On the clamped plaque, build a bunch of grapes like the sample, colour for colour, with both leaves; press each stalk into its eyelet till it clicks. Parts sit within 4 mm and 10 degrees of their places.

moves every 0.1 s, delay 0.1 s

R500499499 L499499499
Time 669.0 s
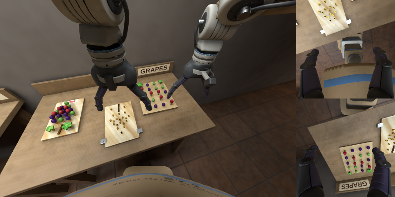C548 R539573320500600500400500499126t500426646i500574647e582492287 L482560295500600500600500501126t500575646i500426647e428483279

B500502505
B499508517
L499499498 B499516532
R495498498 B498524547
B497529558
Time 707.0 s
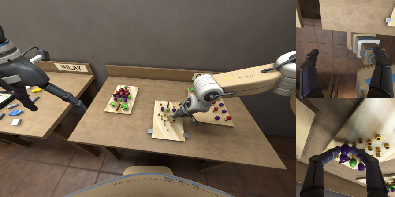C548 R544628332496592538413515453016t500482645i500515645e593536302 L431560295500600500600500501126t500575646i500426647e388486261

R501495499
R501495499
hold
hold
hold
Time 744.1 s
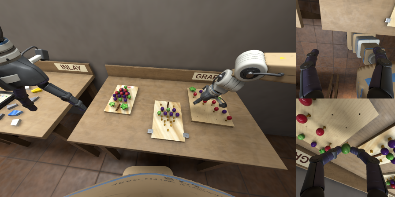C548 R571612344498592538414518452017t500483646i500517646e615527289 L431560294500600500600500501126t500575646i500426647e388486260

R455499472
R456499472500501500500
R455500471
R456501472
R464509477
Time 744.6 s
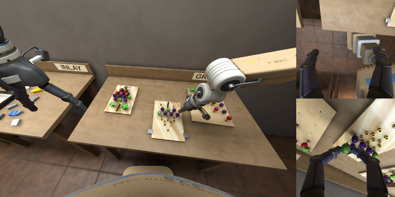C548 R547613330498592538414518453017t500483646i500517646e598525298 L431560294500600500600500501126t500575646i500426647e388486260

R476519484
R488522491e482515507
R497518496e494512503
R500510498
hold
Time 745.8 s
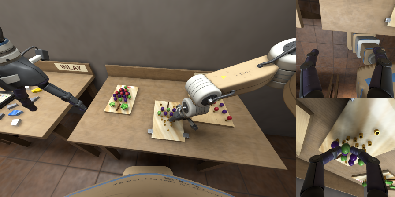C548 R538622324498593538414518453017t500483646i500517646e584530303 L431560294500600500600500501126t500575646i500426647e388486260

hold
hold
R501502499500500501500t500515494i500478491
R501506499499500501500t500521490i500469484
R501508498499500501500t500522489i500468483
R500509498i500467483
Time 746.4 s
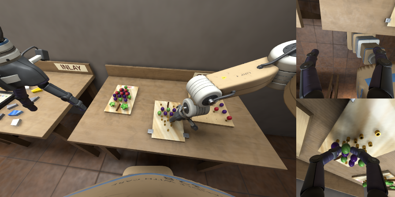C548 R539624324497593537413517453017t500484645i500517646e586532303 L431560294500600500600500501126t500575646i500426647e388486260

R500509499
R501509499
R501508498
R502509498
hold
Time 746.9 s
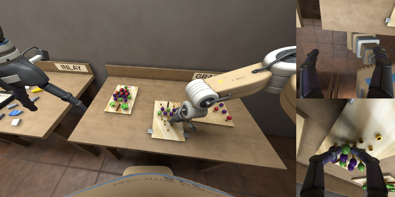C548 R539628325497593538413516453016t500483645i500516645e586535304 L431560295500600500600500501126t500575646i500426647e388486261

hold
R501501499
R501495499
R501495499
hold
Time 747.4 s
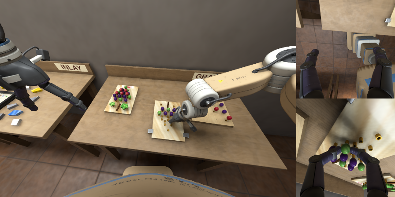C548 R539627324497593537413516453016t500483645i500516646e586534304 L431560295500600500600500501126t500575646i500426647e388486261

hold
hold
Rt500516493i500474488
Rt500506498i500491497
Rt500499500i500501500
Rt500497500i500503500
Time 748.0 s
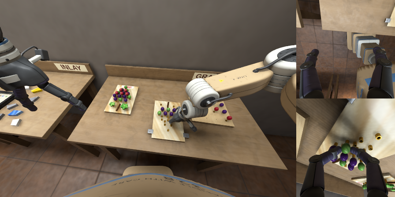C548 R539627324497593537413516453018t500483645i500517646e586534303 L431560294500600500600500501126t500575646i500426647e388486260

Rt500496500i500503500
hold
Ri500502500
Rt500499500i500502500
Rt500499500
R500499498
hold
R500498498t500499501
R500495499t500499501
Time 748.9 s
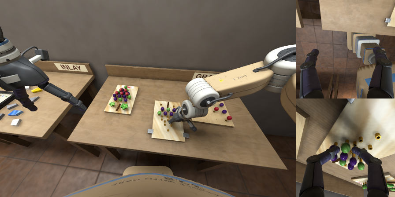C548 R538627324497593537413516453027t500478645i500522647e586534304 L431560294500600500600500501126t500575646i500426647e388486260

R502487499i500501500
R506480500t500499500
R521479503
R537482505t500499500e540486485
R548489507e549491479
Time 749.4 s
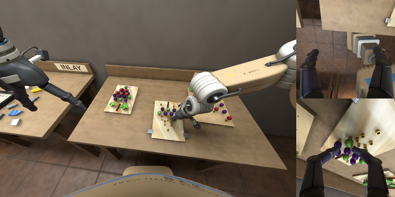C548 R542620325497593537413516453030t500477646i500523647e591529302 L431560294500600500600500501126t500575646i500426647e388486260

R554496508500499500500t500499500i500501500
R555499509
R555499509t500499500
R555499508501499499500
R554499508t500499500i500501500
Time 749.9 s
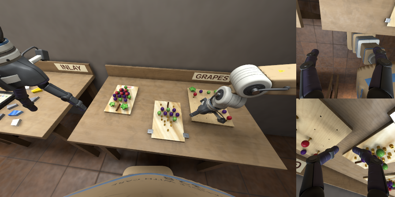C548 R570618330496593537414516452032t500476646i500524647e617529287 L431560294500600500600500501126t500575646i500426647e387486260

R553499508
R553498509e522503470
R553498509e517502474
R554498509501499499500e513503478
R549499507
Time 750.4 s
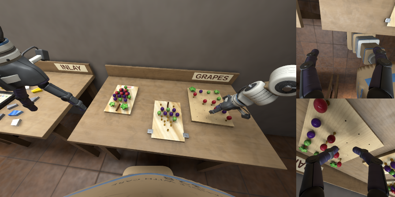C548 R599617335496593538414516451033t500475646i500525647e632532269 L431560295500600500600500501126t500575646i500426647e387486261

R543499507
R533503505
R522505503
R510503501500500499500
R502500499
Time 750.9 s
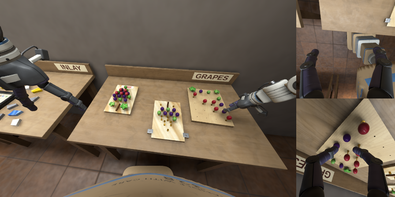C548 R620619339496592538415517450033t500475646i500525647e636534263 L431560295500600500600500501126t500575646i500426647e387486260

hold
hold
hold
hold
R498498499
R497498499
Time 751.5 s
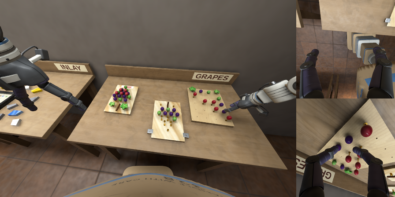C548 R621620339497593538415517450033t500475646i500525647e636534263 L431560295500600500600500501126t500575646i500426647e387486260

hold
R498498499
hold
hold
R499511499
R499524499
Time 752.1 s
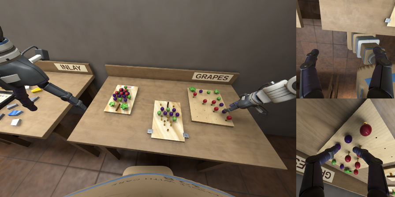C548 R620619339497593538415517450033t500475646i500525647e636534263 L431560295500600500600500501126t500575646i500426647e387486260

R499522499
R499512499t500505500i500495500
R500506499
R499502499t500505500i500495500
Rt500505500i500495500
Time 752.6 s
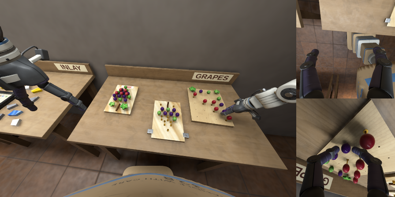C548 R620629339497593538415517450027t500478646i500522647e635538265 L431560295500600500600500501126t500575646i500426647e387486260

Rt500505500i500495500
Rt500501500i500498500
Rt500504498i500492497
R500497499t500509496i500485494
R500494499t500513494i500480491
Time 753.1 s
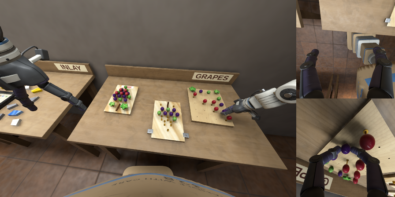C548 R620629339497593538415517450020t500482646i500518647e635538265 L431560295500600500600500501126t500575646i500426647e387486260

R499487499t500512495i500481492
R498480499t500512495i500481492
R496469498t500512496
R489462497
R472468495e497486504
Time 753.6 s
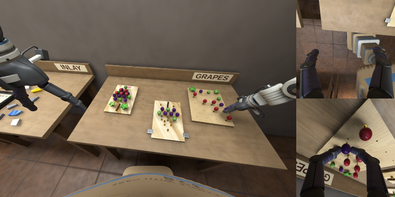C548 R619621339497592538415517450017t500483645i500517646e635535263 L431560295500600500600500501126t500575646i500426647e387486260

R454481493e492487514
R444492491499501500500e489490520
R444497491e484493527
R445498491e480492530
R444498491
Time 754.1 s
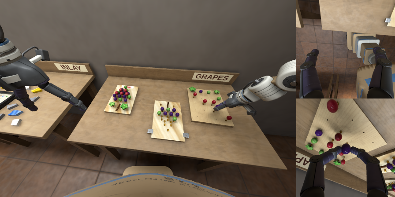C548 R597613335498593538414518451017t500483645i500517646e631530270 L431560295500600500600500501126t500575646i500426647e387486261

R444499490500501500500
R444498490
R445498491
R445499491500500501500e454492533
R444499490
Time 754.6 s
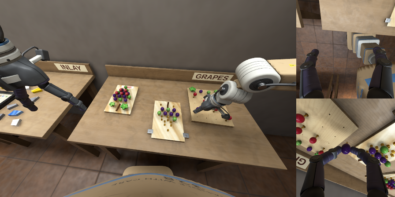C548 R567613331498593538414518452017t500483645i500517646e614526289 L431560295500600500600500501126t500575646i500426647e388486260

R445498490500501501500
R445498491e441496522
R446501491e439491516
R457510492e449498510
R469519494
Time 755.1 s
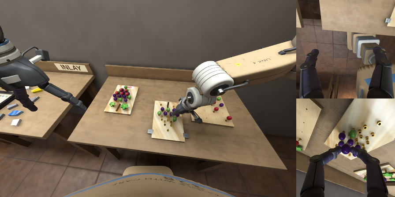C548 R537613326498592538414517453017t500483645i500517646e584522302 L431560294500600500600500501126t500575646i500426647e388486260

R485521497
R497516498
R501509498
R501503499500500500500
R501499499
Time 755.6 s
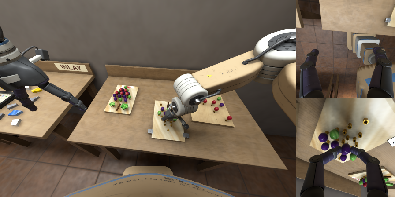C548 R529622325498593538414517453017t500483645i500517646e574527304 L432560294500600500600500501126t500575646i500426647e388486260

hold
Rt500514494i500477490
R502502500499500502500t500521490i500468483
R503506500498500504500t500522490i500467483
R503508500i500467482
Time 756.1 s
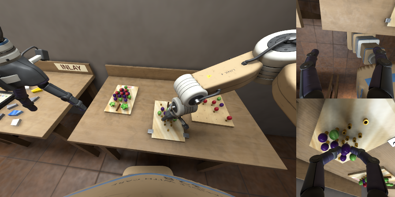C548 R529623325497593537413516453017t500484645i500517646e575528305 L431560294500600500600500501126t500575646i500426647e388486260

R502507499
hold
R500500499
hold
hold
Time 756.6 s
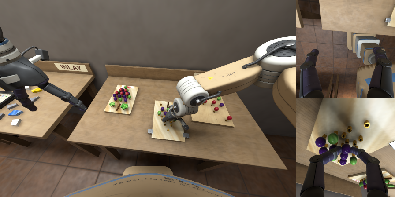C548 R529626325495593536413513453016t500484645i500517646e577531305 L431560294500600500600500501126t500575646i500426647e388486260

hold
hold
R502499498
hold
R502499499
hold
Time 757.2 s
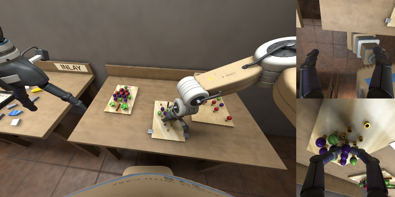C548 R530626325495593536413513453016t500484645i500517646e578531305 L431560294500600500600500501126t500575646i500426647e388486260

R501499499
hold
R501502499
R501507499
R501509498
R502509498
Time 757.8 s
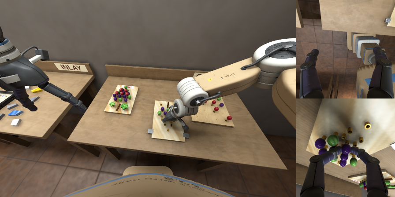C548 R530627325495593536413513453016t500484645i500517646e578532305 L431560294500600500600500501126t500575646i500426647e388486260

R502509498
hold
R502504498
R501498498
R501495499
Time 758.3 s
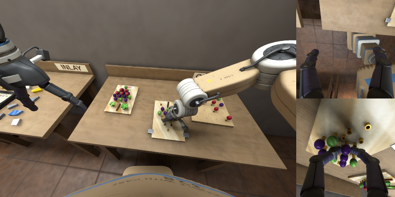C548 R530628326495593537413513453016t500484645i500517645e578533305 L432560295500600500600500501126t500575646i500426647e388486261

hold
hold
Rt500517492i500474488
Rt500506498i500491497
Rt500499500i500501500
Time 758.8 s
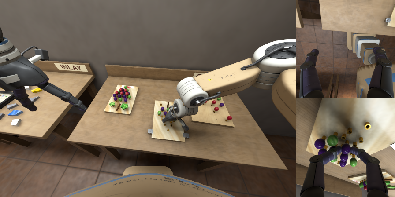C548 R530627325495593536413513453017t500484645i500517646e578532305 L431560294500600500600500501126t500575646i500426647e388486260

Rt500497500i500503500
Rt500496500i500503500
hold
Rt500498500
Rt500498500
Rt500498500
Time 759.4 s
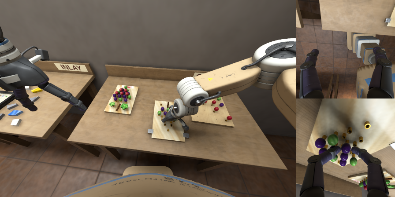C548 R530627325495593536413513453025t500480645i500521647e578532305 L431560294500600500600500501126t500575646i500426647e388486260

hold
Rt500497500
R501499498
R500498498
R500497499t500498501
R501495499
R502487499
R505480500
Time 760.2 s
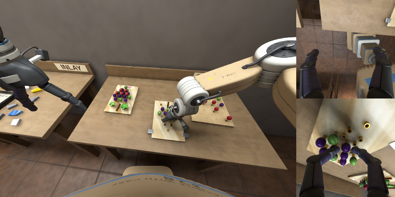C548 R530626325495593536413513453027t500477646i500521647e578531305 L431560294500600500600500501126t500575646i500426647e388486260

R520478505i500501500e521482494
R536482509
R548489512i500501500
R554496514500499499500t500499500i500502500
R555499515
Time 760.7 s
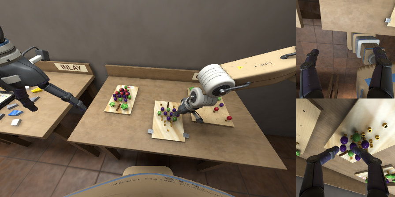C548 R546618330495593536413513452029t500477646i500522647e593525300 L431560294500600500600500501126t500575646i500426647e388486260

R555499515501500499500t500499500e545501476
R554498515501500499500t500499500
R553498514501499499500i500501500
R553499514
R553499515t500499500
